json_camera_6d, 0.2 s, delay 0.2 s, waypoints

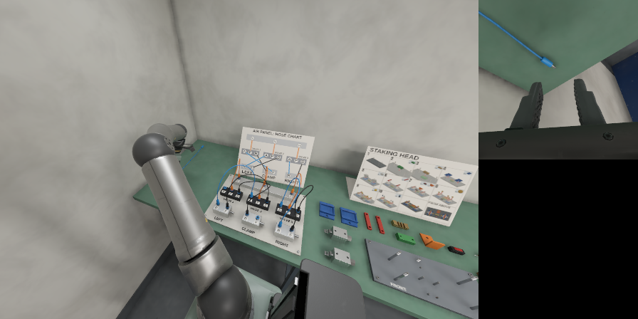R -372 56 853, -37 84 40, 50 54 -68, 34. Base. Head -67 39. Camera 729, 0 -78 -63
{"arm": {"position": [-0.372, 0.056, 0.853], "rotation": [0.783, 0.050, 0.620, 0.502, 0.538, -0.678], "gripper": 0.034}, "base": [0.000, 0.000, 0.000], "head": [-1.161, 0.680]}

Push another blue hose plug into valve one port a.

{"arm": {"position": [-0.427, 0.096, 0.894], "rotation": [0.508, 0.260, 0.821, 0.686, 0.454, -0.568], "gripper": 0.034}, "base": [-0.001, 0.000, 0.000], "head": [-1.161, 0.680]}
